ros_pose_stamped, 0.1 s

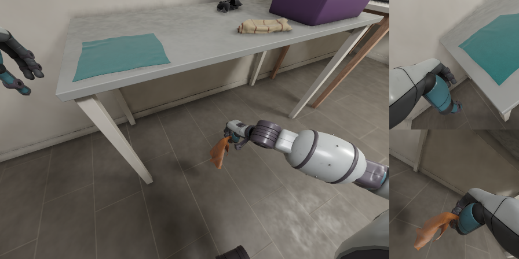R 626 -356 404, 9 -1 -100, 99 -5 9, 0, tips 23 52 151, 30 71 154, 6 68 152. L 792 258 804, 1 0 -100, -100 6 -1, 56, tips 21 -20 153, 30 -96 155, 5 -96 155. Base. Head -22 52. Camera 312 -28 1017, 57 -23 -79, -38 -93 0
right_pose: {position: {x: 0.6264, y: -0.3556, z: 0.4043}, orientation: {x: 0.724, y: 0.688, z: 0.032, w: 0.035}}
right_gripper: {position: 0.0000}
right_thumb: {thumb_x: 0.0225, thumb_y: 0.0524, thumb_z: 0.1511}
right_index: {index_x: 0.0303, index_y: 0.0715, index_z: 0.1545}
right_middle: {middle_x: 0.0063, middle_y: 0.0678, middle_z: 0.1519}
left_pose: {position: {x: 0.7920, y: 0.2584, z: 0.8041}, orientation: {x: -0.684, y: 0.729, z: -0.002, w: 0.005}}
left_gripper: {position: 0.0562}
left_thumb: {thumb_x: 0.0210, thumb_y: -0.0197, thumb_z: 0.1533}
left_index: {index_x: 0.0298, index_y: -0.0962, index_z: 0.1549}
left_middle: {middle_x: 0.0055, middle_y: -0.0965, middle_z: 0.1548}
base: {forward: 0.0000, left: 0.0000, turn_left: 0.000}
head: {pan: -0.385, tilt: 0.908}

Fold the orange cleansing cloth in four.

right_pose: {position: {x: 0.6261, y: -0.3555, z: 0.4047}, orientation: {x: 0.724, y: 0.688, z: 0.032, w: 0.035}}
right_thumb: {thumb_x: 0.0243, thumb_y: 0.0713, thumb_z: 0.1431}
right_index: {index_x: 0.0288, index_y: 0.0549, index_z: 0.1481}
right_middle: {middle_x: 0.0065, middle_y: 0.0649, middle_z: 0.1505}
left_gripper: {position: 0.0559}
left_thumb: {thumb_x: 0.0211, thumb_y: -0.0194, thumb_z: 0.1533}
base: {forward: 0.0000, left: -0.0001, turn_left: 0.000}
